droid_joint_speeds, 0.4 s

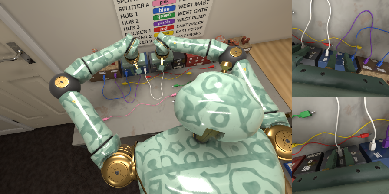R joints 123 2 -100 64 -113 98 -148, 650 18 55, 18 0 -98, 0 100 0, 24. L joints 140 33 -112 96 -102 93 -150, 607 165 104, 17 0 -98, 0 100 0, 23. Torso joints 129. Base. Camera 85 122 692, 51 2 -86, -13 -99 -9

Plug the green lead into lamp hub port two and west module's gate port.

[0.08, 0.02, 0.02, 0.05, 0.03, 0.06, 0.00, 0.78, 0.00, 0.00, 0.00, 0.00, 0.00, 0.00, 0.00, 0.79, 0.000, 0.000, 0.000, 0.000]
